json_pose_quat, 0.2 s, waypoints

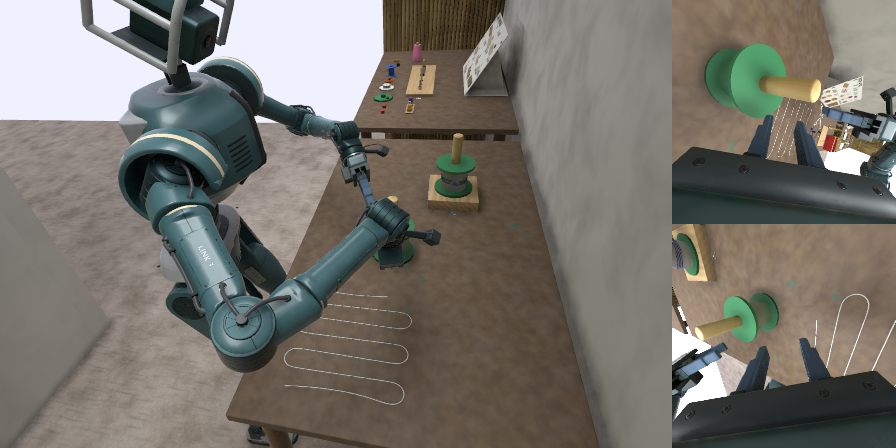R 431 -159 159, 4 53 -85, 6 -85 -53, 43. L 404 28 158, 27 -73 -63, -1 -65 76, 30. Base. Camera 378 -815 765, -7 78 -62, 100 1 -9
{"right": {"position": [0.431, -0.159, 0.159], "rotation": [0.274, -0.961, -0.023, -0.029], "gripper": 0.043}, "left": {"position": [0.404, 0.028, 0.158], "rotation": [0.414, 0.900, 0.052, 0.125], "gripper": 0.030}, "base": [0.000, 0.000, 0.000]}

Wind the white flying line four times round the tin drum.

{"right": {"position": [0.424, -0.199, 0.145], "rotation": [0.334, -0.942, 0.023, -0.020]}, "left": {"position": [0.400, 0.002, 0.152], "rotation": [0.343, 0.932, 0.026, 0.114]}}
